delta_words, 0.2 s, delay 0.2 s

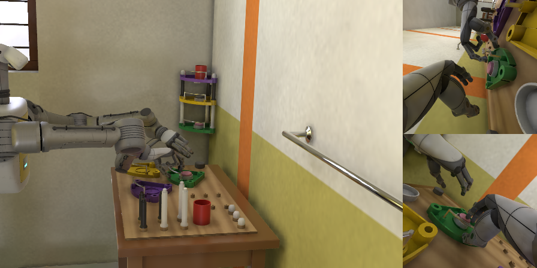R -93 613 2005, 47 86 17, 81 -50 31, 37, tips 15 25 133, 26 79 135, 7 78 136, -11 43 71. L -41 573 2134, 80 58 -16, -13 43 89, 64, tips 12 -11 134, 26 -91 136, 7 -90 136, -11 -43 72. Base. Camera 663, 1 22 98, 100 -3 0

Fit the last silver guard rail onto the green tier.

R left 6 up 12 near 3 tipaway 0 open 11t499491501i500500500m500500500r500500500 L right 1 down 1 open 1t500501500i500500500m500500500r500500500 B500500500
